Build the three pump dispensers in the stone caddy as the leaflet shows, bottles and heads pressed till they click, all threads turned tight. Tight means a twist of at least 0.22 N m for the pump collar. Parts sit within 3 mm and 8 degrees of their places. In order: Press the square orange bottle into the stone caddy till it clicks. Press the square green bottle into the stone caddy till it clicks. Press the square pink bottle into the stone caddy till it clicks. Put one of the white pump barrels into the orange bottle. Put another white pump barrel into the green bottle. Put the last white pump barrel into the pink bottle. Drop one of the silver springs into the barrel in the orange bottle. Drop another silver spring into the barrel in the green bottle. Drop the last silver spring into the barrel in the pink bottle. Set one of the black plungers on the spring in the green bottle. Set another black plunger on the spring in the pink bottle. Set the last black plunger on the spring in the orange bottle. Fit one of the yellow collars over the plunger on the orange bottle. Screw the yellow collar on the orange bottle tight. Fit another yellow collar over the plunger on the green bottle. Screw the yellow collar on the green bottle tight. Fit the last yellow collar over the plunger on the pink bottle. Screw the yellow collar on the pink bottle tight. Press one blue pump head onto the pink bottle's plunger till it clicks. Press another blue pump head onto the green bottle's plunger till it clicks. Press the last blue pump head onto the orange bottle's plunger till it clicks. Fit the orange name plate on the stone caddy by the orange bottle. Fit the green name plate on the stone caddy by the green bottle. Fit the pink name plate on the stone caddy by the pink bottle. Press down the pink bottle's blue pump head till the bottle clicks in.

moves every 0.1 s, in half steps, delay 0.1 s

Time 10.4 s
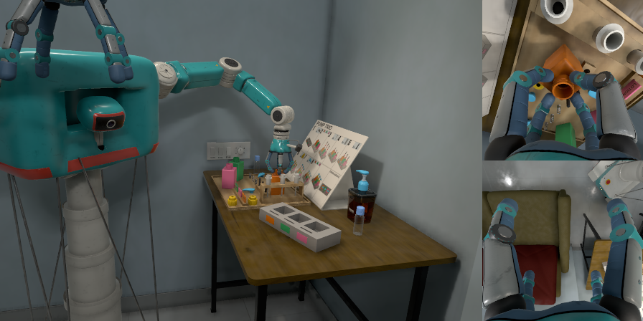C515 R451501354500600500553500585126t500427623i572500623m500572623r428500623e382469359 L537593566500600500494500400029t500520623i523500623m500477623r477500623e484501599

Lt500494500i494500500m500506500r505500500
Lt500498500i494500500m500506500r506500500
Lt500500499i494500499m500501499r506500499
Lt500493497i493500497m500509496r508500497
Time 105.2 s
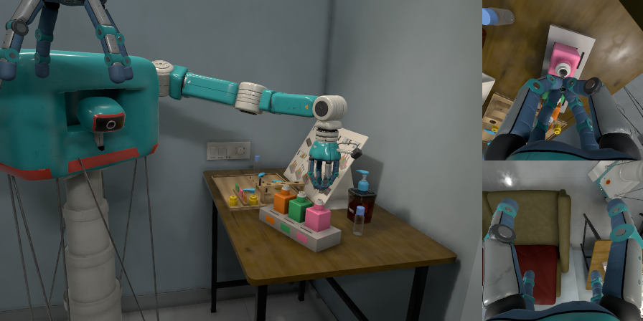C515 R451501354500600500553500585126t500427623i572500623m500572623r428500623e382469359 L557577477499600500509500400006t500510623i509500624m500490623r491500624e507521529

L497522500i490502494r511502494
L497518500i489502494r511502494
L499516499i490502495r511502494
L499512499i490502495r511502494
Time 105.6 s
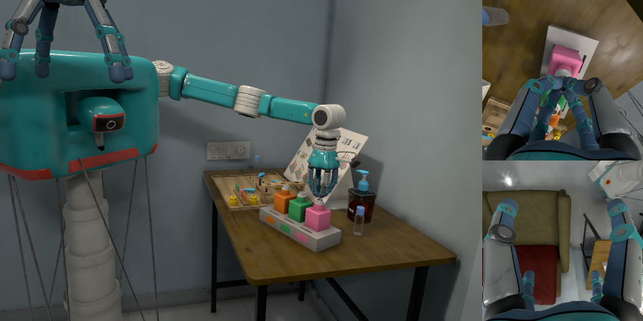C515 R451501354500600500553500585126t500427623i572500623m500572623r428500623e382469359 L557583477499600500509500400006t500510623i509500623m500490623r491500624e506523529

Li490502495r511502494
Li489502495r511502494
Li489502495r511502494
Li489502494m500507496r510502494
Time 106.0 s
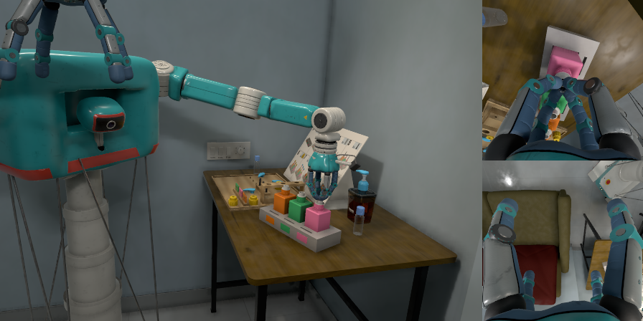C515 R451501354500600500553500585126t500427623i572500623m500572623r428500623e382469359 L556583477500600500509500400006t500510623i510500624m500490623r491500624e506524528

L500498500t500497498i495501497m500504498r505501497
Lt500501500i500500499m500501500r501500500
Lt500502500i502500500m500499500r499500500
L499494501t500503500i503500500m500497500r498500500
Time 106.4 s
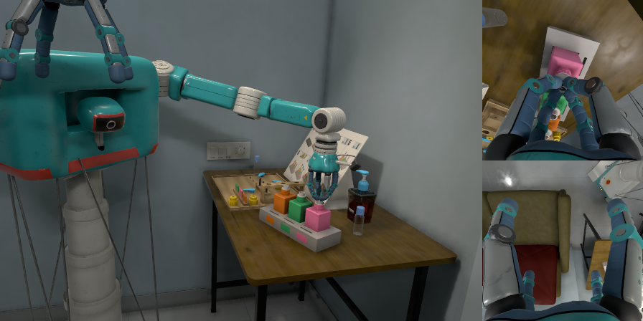C515 R451501354500600500553500585126t500427623i572500623m500572623r428500623e382469359 L557584476500600500509500400008t500511623i511500624m500489624r489500625e506524528

L497482503t500503500i504500500m500496500r496500500
L497464503t500507500i508500500m500492500r491500499
L490454521500506500500t500510500i511500500m500489500r488500499
L478456554500514500500
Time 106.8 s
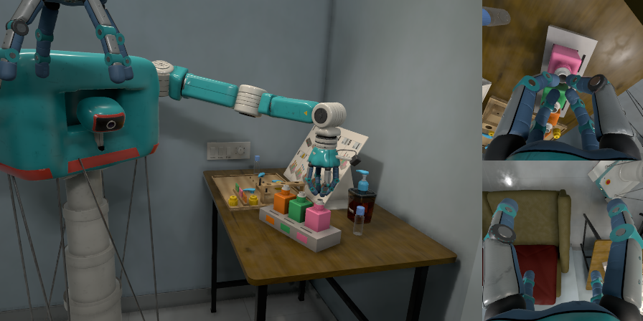C515 R451501354500600500553500585126t500427623i572500623m500572623r428500623e382469359 L556577478500600500507500400022t500518623i518500624m500483623r483500623e507521532

L467476582500520500500
L461496596500520500500
L460510598500520500500r499500500
L461512594500522500500
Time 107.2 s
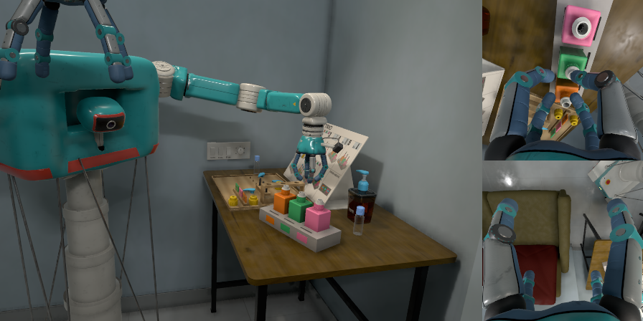C515 R451501354500600500553500585126t500427623i572500623m500572623r428500623e382469360 L548576498500600500493500400032t500523623i523500624m500477624r477500623e506522557

L461514596500522500500
L460514598500522500500
L460514598501522501500
L461514594501520501500e457484584
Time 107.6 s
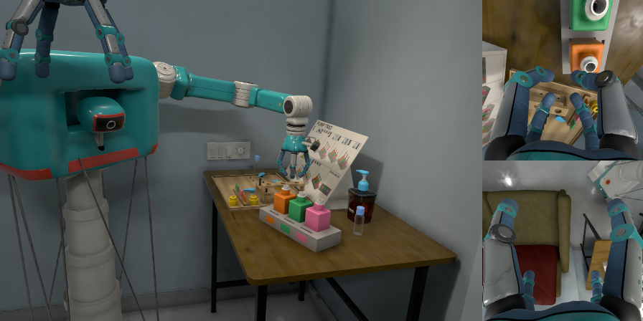C515 R451501354500600500553500585126t500427623i572500623m500572623r428500623e382469360 L540580519500600500476500403033t500523623i524500624m500477624r477500623e499519579

L461516596500520500500
L461516596500520500500
L461514599500520500500
L461514596500522500500
